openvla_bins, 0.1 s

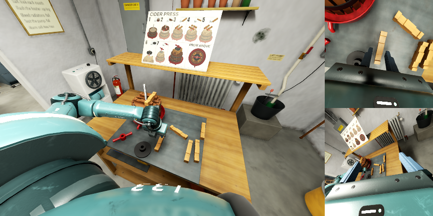R 365 89 -13, 4 -36 93, 90 41 12, 110. L -22 142 583, 10 54 83, 94 23 -27, 35. Base. Head 32 40. Camera 583, 0 -76 -65

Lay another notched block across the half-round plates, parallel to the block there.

128 128 128 128 128 128 255 128 131 128 128 128 128 81 128 128 128 128 128
